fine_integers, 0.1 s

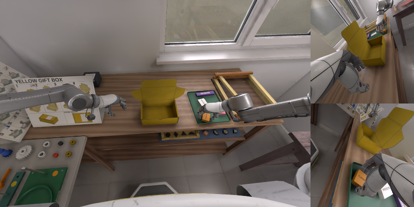R 533 -364 20, 8 -2 -100, 39 92 1, 46, tips 13 19 134, 25 83 135, 7 80 135, -11 79 132. L 542 167 134, 8 -11 -99, -57 81 -14, 49, tips 13 -18 134, 25 -83 135, 7 -83 135, -11 -84 131. Base. Camera 131 -6 697, 62 -5 -78, -8 -100 0
53253,-36392,2017,6167,29952,-114,4644,1340,1901,13399,2459,8304,13526,651,8025,13515,-1124,7887,13164,54200,16674,13351,-9402,29475,-2040,4865,1329,-1838,13408,2493,-8321,13547,671,-8327,13531,-1112,-8372,13108,0,0,0

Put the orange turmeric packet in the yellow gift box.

53148,-36609,2018,6172,29965,-262,4372,1360,1922,13398,2459,7778,13526,650,8033,13511,-1120,7915,13156,54218,16655,13351,-9401,29474,-2032,4866,1337,-1893,13404,2491,-8326,13546,667,-8333,13527,-1107,-8311,13110,-1,-4,1
